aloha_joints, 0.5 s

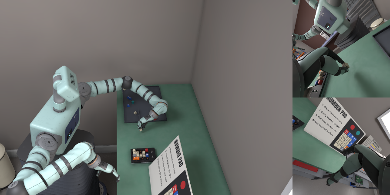R joints 78 104 -43 136 -120 89 -146, 420 -282 224, 0 0 -100, 100 0 0, 81, tips 13 -10 103, 18 89 104, 3 90 105. L joints 80 61 -77 73 -79 119 28, 468 231 46, -20 -18 -96, 71 65 -27, 5, tips 13 -27 105, 13 -51 105, 6 -38 53. Torso joints 202. Camera 723 -985 1331, -14 76 -63, 98 21 3
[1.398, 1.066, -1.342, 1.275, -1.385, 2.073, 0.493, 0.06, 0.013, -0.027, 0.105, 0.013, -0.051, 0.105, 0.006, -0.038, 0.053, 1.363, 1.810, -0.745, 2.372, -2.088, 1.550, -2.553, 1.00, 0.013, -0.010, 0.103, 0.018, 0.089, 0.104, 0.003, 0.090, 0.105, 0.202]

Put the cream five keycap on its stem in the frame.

[1.196, 1.085, -1.060, 1.574, -1.126, 1.267, 1.443, 0.00, 0.013, -0.037, 0.102, 0.014, -0.043, 0.103, 0.006, -0.038, 0.053, 1.362, 1.810, -0.745, 2.371, -2.089, 1.550, -2.553, 1.00, 0.013, -0.010, 0.103, 0.018, 0.089, 0.104, 0.003, 0.090, 0.105, 0.202]
